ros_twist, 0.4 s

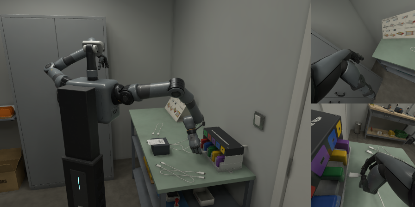R 237 -650 911, 21 -32 -92, -97 -15 -17, 0, tips 17 37 108, 24 51 109, 6 45 65, -14 43 57. L 521 207 1385, 0 0 -100, -100 0 0, 96, tips 17 13 122, 29 -106 123, 6 -107 125, -18 -107 121. Base. Camera -1116 -776 1668, 91 29 -30, 31 -95 1

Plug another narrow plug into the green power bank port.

right_twist: {linear: {x: 0.017, y: -0.027, z: 0.001}, angular: {x: 0.00, y: 0.00, z: 0.00}}
right_gripper: {position: 0.000}
right_thumb: {thumb_x: 0.000, thumb_y: 0.000, thumb_z: 0.000}
right_index: {index_x: 0.000, index_y: 0.000, index_z: 0.000}
right_middle: {middle_x: 0.000, middle_y: 0.000, middle_z: -0.002}
right_ring: {ring_x: 0.000, ring_y: 0.000, ring_z: 0.000}
left_twist: {linear: {x: 0.000, y: 0.000, z: 0.000}, angular: {x: 0.00, y: 0.00, z: 0.00}}
left_gripper: {position: 0.096}
left_thumb: {thumb_x: 0.000, thumb_y: 0.000, thumb_z: 0.000}
left_index: {index_x: 0.000, index_y: 0.000, index_z: 0.000}
left_middle: {middle_x: 0.000, middle_y: 0.000, middle_z: 0.000}
left_ring: {ring_x: 0.000, ring_y: 0.000, ring_z: 0.000}
cmd_vel: {linear: {x: 0.000, y: 0.000}, angular: {z: 0.000}}
